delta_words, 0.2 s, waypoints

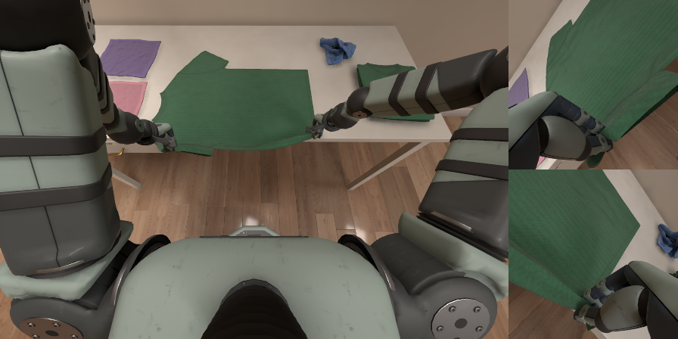R 228 576 400, -1 99 -15, -1 15 99, 0, tips 13 31 105, 18 44 106, 4 43 105, -11 39 102. L -268 515 310, 0 99 -16, 0 -16 -99, 0, tips 13 -32 106, 18 -44 106, 3 -44 106, -10 -39 102. Base. Head 0 66. Camera 1433, 0 91 41, 100 0 0

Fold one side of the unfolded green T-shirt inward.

R up 5 away 8 tipnear 2t506541475i496474485m501488493r500500500 L right 1 up 16 away 25 tipnear 2t506459475i497525487m501512493r500500500 B500500500
